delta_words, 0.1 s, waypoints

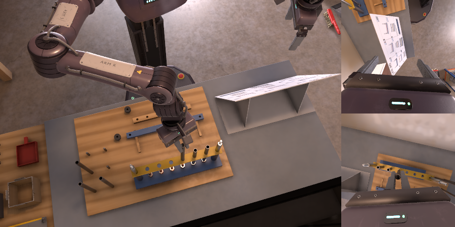R 9 885 256, 19 94 -29, -84 0 -54, 13. L 356 741 589, 0 100 0, 6 0 100, 110. Base. Camera 1216, -3 92 39, 100 3 0

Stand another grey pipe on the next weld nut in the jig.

R down 30 tipaway 0 close 13 L right 1 B500500500
